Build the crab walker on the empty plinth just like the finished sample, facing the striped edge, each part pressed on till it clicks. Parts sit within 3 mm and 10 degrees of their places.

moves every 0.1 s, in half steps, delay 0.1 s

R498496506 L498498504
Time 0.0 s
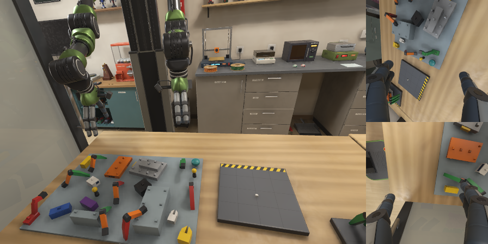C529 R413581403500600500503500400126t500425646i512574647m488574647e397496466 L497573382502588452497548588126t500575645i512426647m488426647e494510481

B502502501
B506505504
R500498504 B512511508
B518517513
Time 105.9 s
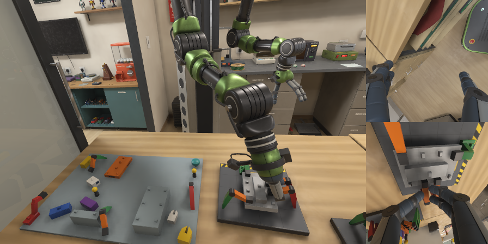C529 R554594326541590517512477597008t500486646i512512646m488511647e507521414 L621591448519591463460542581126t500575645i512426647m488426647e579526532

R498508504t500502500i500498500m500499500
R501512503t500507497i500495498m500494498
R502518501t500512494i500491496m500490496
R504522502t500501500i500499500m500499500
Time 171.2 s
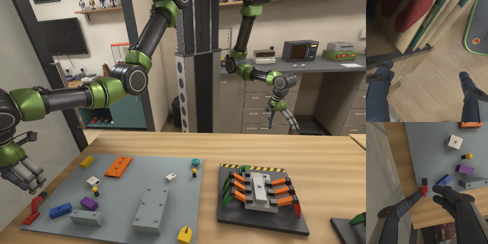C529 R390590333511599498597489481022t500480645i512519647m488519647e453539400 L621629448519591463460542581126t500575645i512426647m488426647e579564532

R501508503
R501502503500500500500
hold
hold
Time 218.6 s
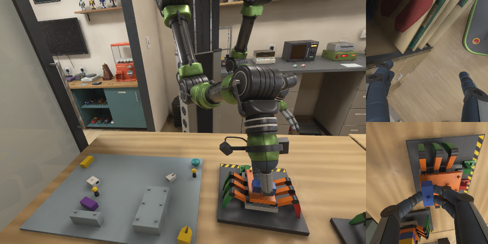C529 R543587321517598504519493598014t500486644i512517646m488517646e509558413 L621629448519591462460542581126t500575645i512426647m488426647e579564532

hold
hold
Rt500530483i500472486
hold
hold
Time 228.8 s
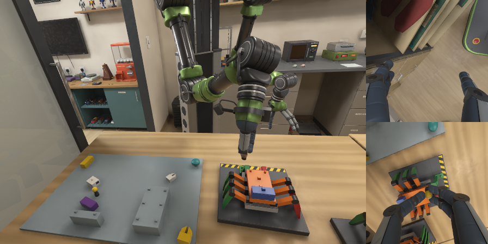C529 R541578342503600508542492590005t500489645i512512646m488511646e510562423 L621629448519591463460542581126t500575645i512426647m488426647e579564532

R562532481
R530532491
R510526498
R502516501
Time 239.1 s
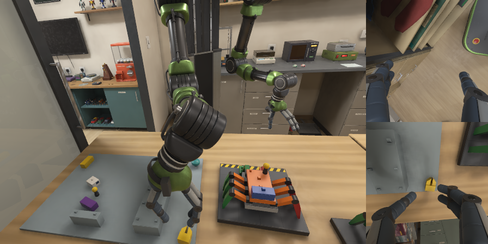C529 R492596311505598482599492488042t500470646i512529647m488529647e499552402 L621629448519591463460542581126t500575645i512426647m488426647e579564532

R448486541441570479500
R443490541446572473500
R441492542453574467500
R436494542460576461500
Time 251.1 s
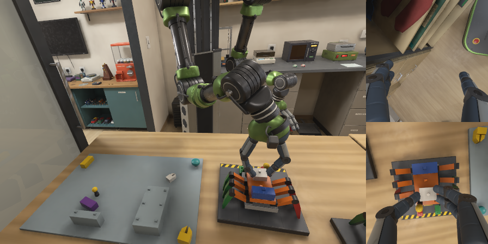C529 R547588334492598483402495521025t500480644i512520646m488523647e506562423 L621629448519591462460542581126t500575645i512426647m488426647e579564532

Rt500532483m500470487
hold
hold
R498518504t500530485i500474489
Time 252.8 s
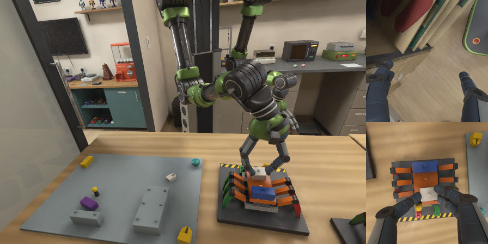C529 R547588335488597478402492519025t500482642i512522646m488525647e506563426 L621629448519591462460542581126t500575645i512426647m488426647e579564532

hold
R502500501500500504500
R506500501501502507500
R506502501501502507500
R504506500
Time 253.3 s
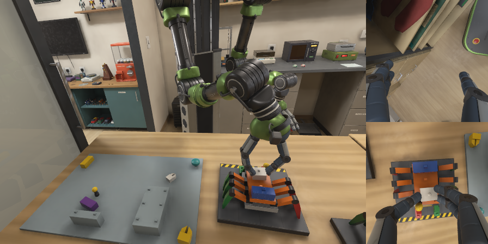C529 R547588335486596478402490519025t500482642i512522646m488525647e507563425 L621629448519591462460542581126t500575645i512426647m488426647e579564532

R502508501501500503500
R501512503
R501514503
R501518503
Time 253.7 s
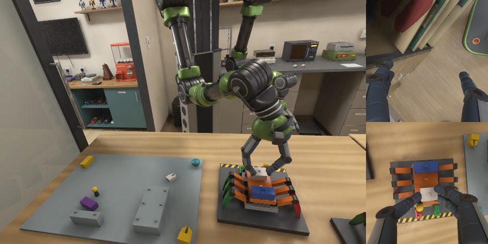C529 R548588335484596478403488520025t500482642i512522646m488525647e507563424 L621629448519591462460542581126t500575645i512426647m488426647e579564532

hold
hold
hold
R499504502
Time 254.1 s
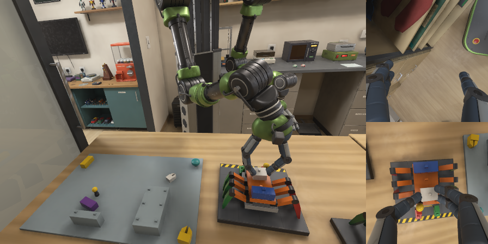C529 R548588335484596478403488520024t500483642i512523646m488526647e507563425 L621629449519591462460542581126t500575645i512426647m488426647e579564532

R499494502500500500500
R501494503495500507500
R502498505490500513500
R502498505490500513500
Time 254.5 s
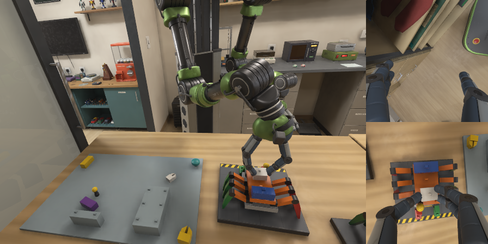C529 R548588335482596477403487520024t500483642i512522646m488526647e508563425 L621629448519591463459542581126t500575645i512426647m488426647e579564532

hold
R498498504
hold
hold
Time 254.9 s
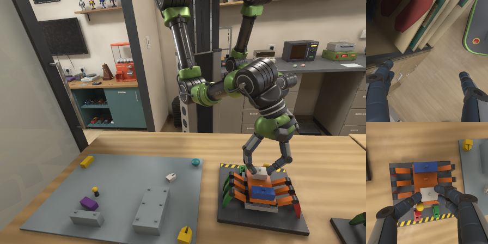C529 R548588335477594473404482520024t500483642i512522646m488526647e508563426 L621629448519591462459542581126t500575645i512426647m488426647e579564532

hold
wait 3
R499500502498502499500
hold
R499502502
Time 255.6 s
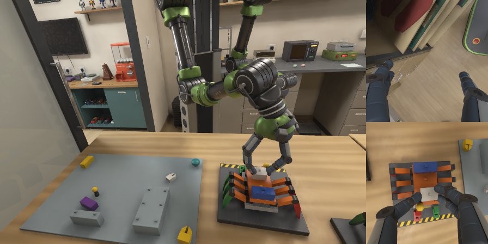C529 R548588335477594473404483521024t500483642i512522646m488526647e508563426 L621629448519591462460542581126t500575645i512426647m488426647e579564532

R499504502
R499506502
R499510502
R499512502
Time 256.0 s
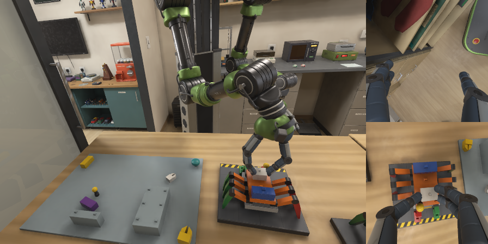C529 R548589335477593473404483521024t500483642i512522646m488526647e508563427 L621629448519591462460542581126t500575645i512426647m488426647e579564532

R499514502
R499516502
hold
R499516502501500498500
hold
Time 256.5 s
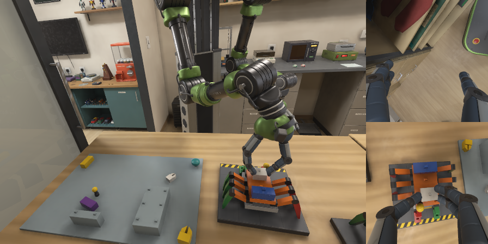C529 R548589335477593472404483522024t500483642i512523646m488526647e508563427 L621629448519591462460542581126t500575645i512426647m488426647e579564532

hold
hold
R499502502500500500500
R499492502
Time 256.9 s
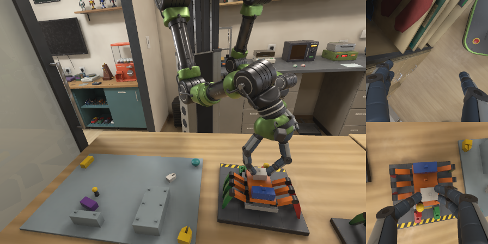C529 R548589335477593471404483522024t500483642i512523646m488526647e508564427 L621629448519591462460542581126t500575645i512426647m488426647e579564532

R499486502
R499484502
hold
hold
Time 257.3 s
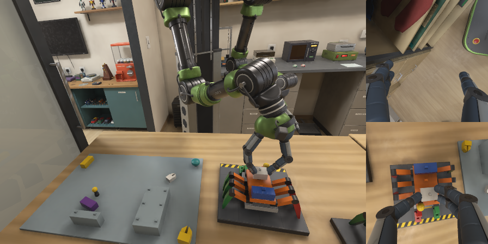C529 R548587335477593472404483522024t500483642i512522646m488526647e508564427 L621629448519591463459542581126t500575645i512426647m488426647e579564532

hold
hold
hold
hold
hold
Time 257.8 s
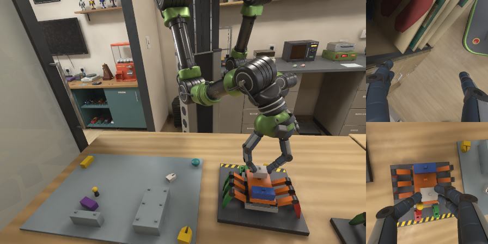C529 R548587335477593472404483522024t500483642i512522646m488526647e508564427 L621629448519591462460542581126t500575645i512426647m488426647e579564532

R492476503498502499500
R478456506497504501500
R444446513495512502500
R408452522494520504500
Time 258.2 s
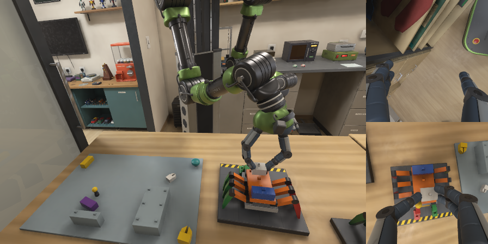C529 R546583335477593471404484523024t500483642i512522646m488526647e508563427 L621629448519591462460542581126t500575645i512426647m488426647e579564532

R379468529494526504500
R364482533493528506500
R359494535493528506500
R359506535492528508500
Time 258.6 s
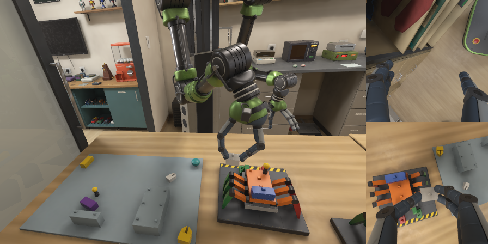C529 R528578339472591471408483536024t500483642i512522646m488526647e503566432 L621629448519591462460542581126t500575645i512426647m488426647e579564532

R364526533492528508500
R376550530494526508500
R398582524495522507500
R425606518496516505500
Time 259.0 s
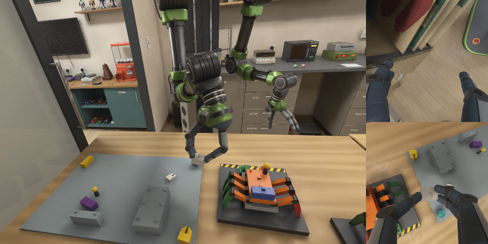C529 R507583344464589473415481549024t500483642i512522646m488526647e497568442 L621629448519591462460542581126t500575645i512426647m488426647e579564532

R453614513497510503500
R475606509
R489584506
R496560505
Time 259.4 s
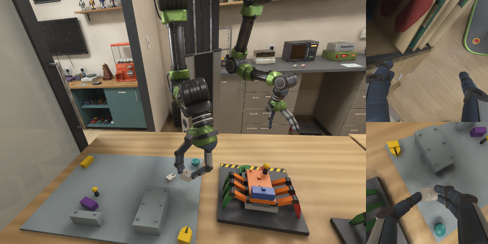C529 R499600346461588474418481555024t500483642i512522646m488526647e495569452 L621629448519591462460542581126t500575645i512426647m488426647e579564532

R498536504
R499520502
hold
R499504502
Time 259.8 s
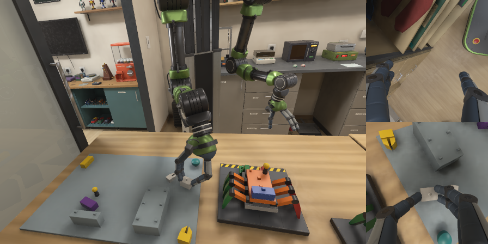C529 R499606346461588473419481555024t500483642i512522646m488526647e494569455 L621629448519591462460542581126t500575645i512426647m488426647e579564532

hold
hold
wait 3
R499504502502500501500
R499510502501500503500
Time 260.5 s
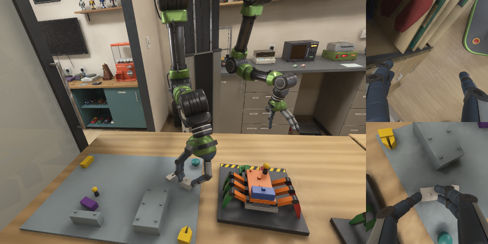C529 R499607346461588473418481555024t500483642i512522646m488526647e494569455 L621629448519591462460542581126t500575645i512426647m488426647e579564532

R499512502
R499510502501500503500
hold
R499504502t500522490i500479492m500475491
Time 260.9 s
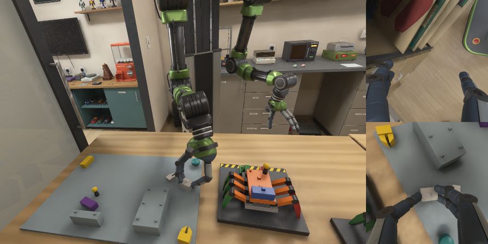C529 R499608346460588474419479554024t500483642i512522646m488526647e494569455 L621629448519591462460542581126t500575645i512426647m488426647e579564532

Rt500508497i500493498m500491498
Rt500499500i500501500m500501500
Rt500498500i500502500m500502500
Rt500497500i500504500m500502500
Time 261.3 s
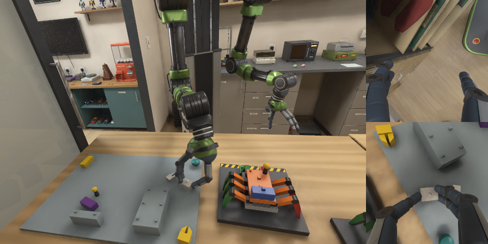C529 R499608346460588474419479554027t500481642i512523646m488528648e494569454 L621629448519591462460542581126t500575645i512426647m488426647e579564532

Rt500496500i500504500m500503500
Ri500504500
Ri500504500
hold
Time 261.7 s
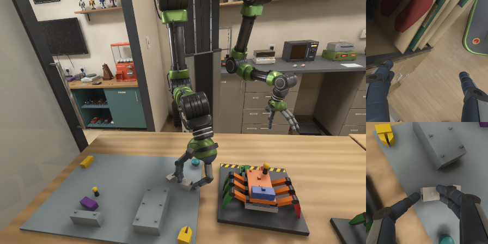C529 R499608346460588474419479554034t500478642i512527646m488531648e494569454 L621629448519591462460542581126t500575645i512426647m488426647e579564532

hold
hold
Ri500501501m500499499
hold
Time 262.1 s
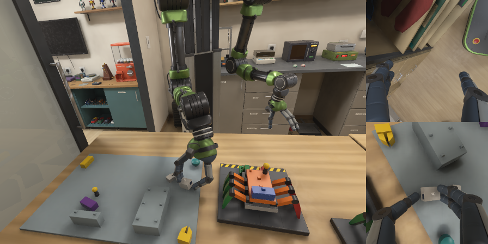C529 R499609346460588474419479554036t500477642i512528646m488532648e494569454 L621629448519591462460542581126t500575645i512426647m488426647e579564532

R499496502
R499492502
R499482502
R500470500i500499500
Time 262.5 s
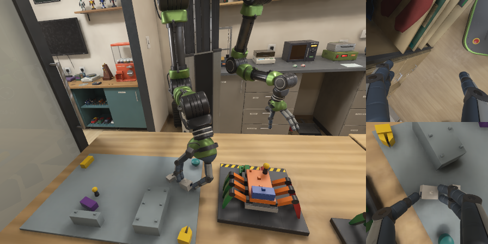C529 R499608346460588474419479554036t500477642i512529647m488531647e494569454 L621629448519591462460542581126t500575645i512426647m488426647e579564532

R500460500t500497502m500499500
R499458502t500495503
R499468502t500495503m500498500
Rt500496502
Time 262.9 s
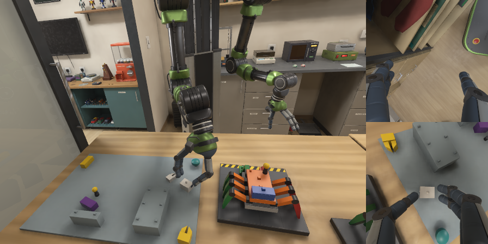C529 R499603346460588474419479554039t500474644i512529647m488530647e494569453 L621629448519591462460542581126t500575645i512426647m488426647e579564532

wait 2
Rt500499500
hold
R501494503501500498500t500499500i500501500
R499474502502502496500
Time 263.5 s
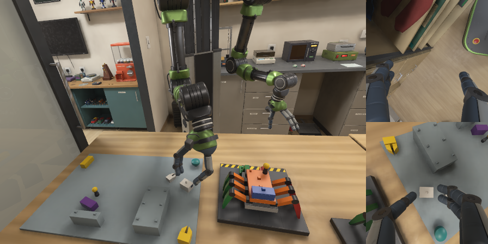C529 R499601346460588474419479554041t500470646i512529647m488529647e495569453 L621629448519591463460542581126t500575645i512426647m488426647e579564532

R497454501506504492500
R494446498514508478500
R491454496524514465500
R487468495530518454500
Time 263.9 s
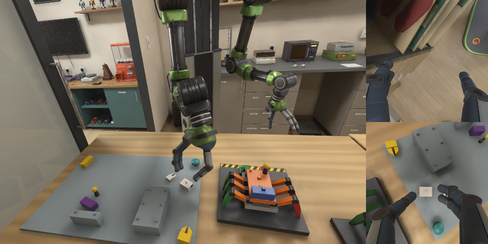C529 R499596346463590477419481555042t500470646i512529647m488529647e495569450 L621629448519591462460542581126t500575645i512426647m488426647e579564532

R486484496532518451500
R486504496530518454500
R490522498524514460500
R494532499515510474500
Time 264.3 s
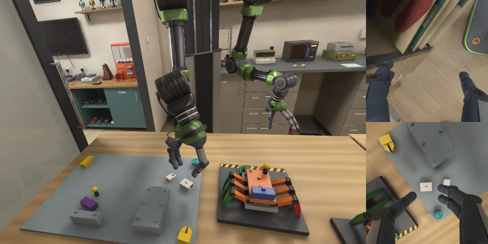C529 R498593346486599495421492561042t500470646i512529647m488529647e494568440 L621629448519591463460542581126t500575645i512426647m488426647e579564532

R497532503
R499526502
R499518502
hold
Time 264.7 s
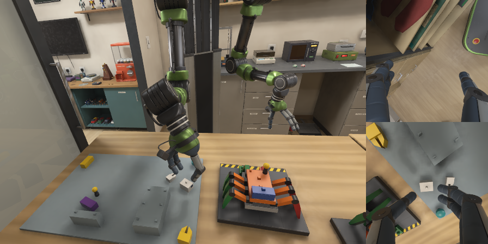C529 R497598345497600502423496564042t500470646i512529647m488529647e493567438 L621629448519591462460542581126t500575645i512426647m488426647e579564532

hold
hold
hold
hold
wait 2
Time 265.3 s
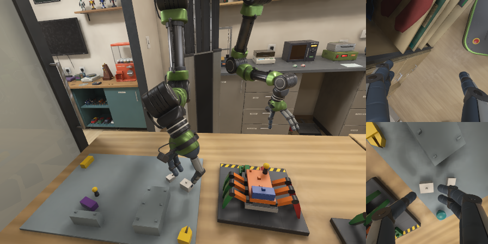C529 R497600345497600502423496564042t500470646i512529647m488529647e493567438 L621629448519591463460542581126t500575645i512426647m488426647e579564532

R499514502
R499528502
R500540504
R501542503t500505500i500496500m500495500
R501536503i500495500
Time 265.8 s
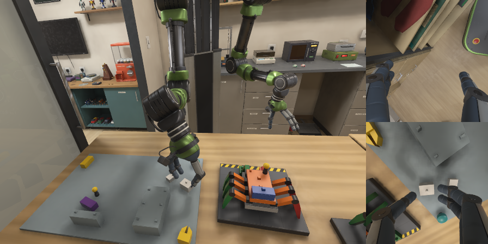C529 R497603345497600502423496564042t500470646i512529647m488529647e493567439 L621629448519591463460542581126t500575645i512426647m488426647e579564532

R499528502t500506500i500495500m500494500
R499518502t500506500i500495500m500494500
Rt500506500i500495500m500494500
Rt500506498i500496499m500495498
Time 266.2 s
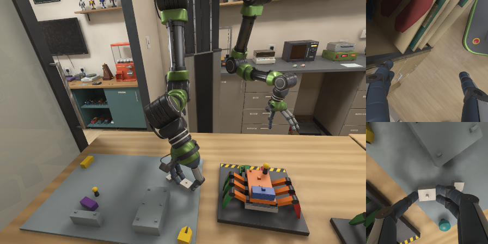C529 R497608345497600502423496564032t500476646i512525647m488524647e493568440 L621629448519591463460542581126t500575645i512426647m488426647e579564532

Rt500520492i500485495m500484494
Rt500531483i500475490m500474489
Rt500535481i500472488m500471488
hold
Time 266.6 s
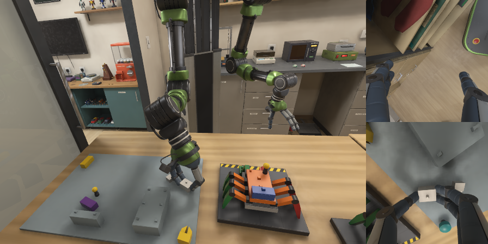C529 R497609345497600502423497564028t500478645i512523646m488523646e493568440 L621629448519591462460542581126t500575645i512426647m488426647e579564532

Rt500533483
R498496504m500470488
R498488504i500471488
R498474504
R499464502
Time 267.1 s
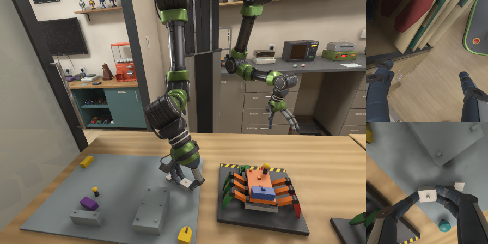C529 R497608345497600502423496564027t500479644i512523646m488523646e493568440 L621629448519591463460542581126t500575645i512426647m488426647e579564532

R499468502
hold
R501490503
hold
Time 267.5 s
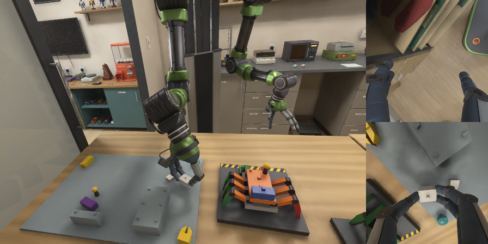C529 R497604346497600502423496564027t500479644i512523646m488523646e493568439 L621629448519591463460542581126t500575645i512426647m488426647e579564532

hold
hold
R499474502
R504444502501498498500
R519404497501494498500
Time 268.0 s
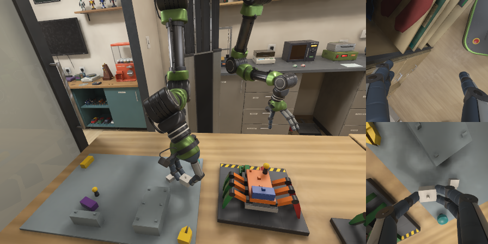C529 R497603346497600502423496564027t500479644i512523646m488523646e493568439 L621629448519591463460542581126t500575645i512426647m488426647e579564532

R543378492500488500500
R581384483500478500500
R619408475502466501500
R648444470502458501500
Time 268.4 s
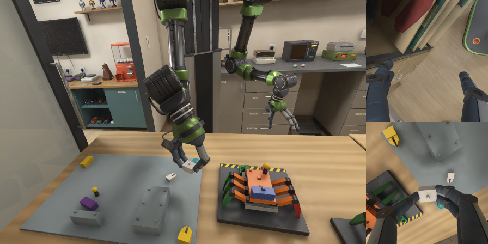C529 R503587344497600502420497559027t500479644i512523646m488523646e493566432 L621629448519591463460542581126t500575645i512426647m488426647e579564532

R662470467502454501500
R667486465500454500500
R665496466500454500500
R640510473501462498500
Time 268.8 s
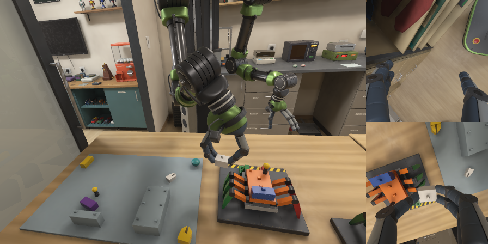C529 R526580338496600502408495539027t500479644i512523646m488523646e500562420 L621629448519591463460542581126t500575645i512426647m488426647e579564532

R608524481501470498500
R565532491
R532532496
R511526500498496499500
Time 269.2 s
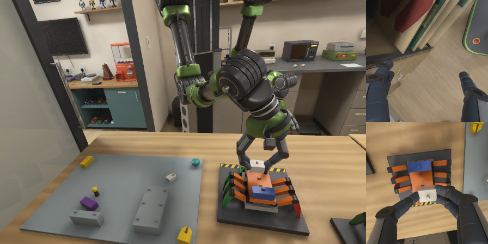C529 R545583334495600502403495522027t500479644i512523646m488523646e507558414 L621629448519591463460542581126t500575645i512426647m488426647e579564532

R502518501t500532484m500470487
hold
hold
hold
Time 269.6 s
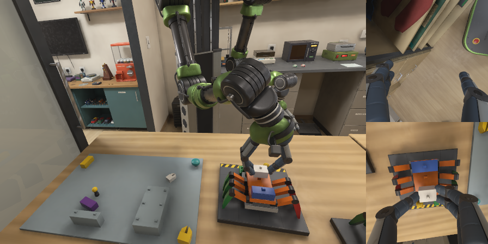C529 R547587334496600502402495520027t500479644i512523646m488523646e507559414 L621629448519591462460542581126t500575645i512426647m488426647e579564532

hold
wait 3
R499504502
R500510500
R499512502
